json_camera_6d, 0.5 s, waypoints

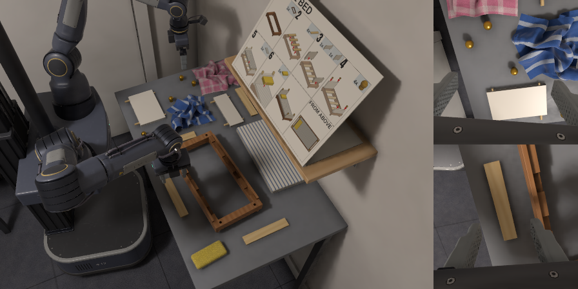R -139 103 1311, -1 52 85, 95 -26 17, 57. L -133 -339 1545, -1 59 81, 19 79 -58, 110. Base. Camera 2019, 1 -59 -81
{"right": {"position": [-0.139, 0.103, 1.311], "rotation": [-0.309, -0.812, 0.495, 0.951, -0.261, 0.166], "gripper": 0.057}, "left": {"position": [-0.133, -0.339, 1.545], "rotation": [0.981, -0.151, 0.124, 0.195, 0.792, -0.579], "gripper": 0.110}, "base": [0.000, 0.000, 0.000]}

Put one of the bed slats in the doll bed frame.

{"right": {"position": [-0.142, 0.117, 1.323], "rotation": [-0.444, -0.725, 0.526, 0.896, -0.350, 0.273], "gripper": 0.057}, "left": {"position": [-0.133, -0.340, 1.545], "rotation": [0.981, -0.151, 0.123, 0.195, 0.792, -0.579], "gripper": 0.110}, "base": [0.000, 0.000, 0.000]}
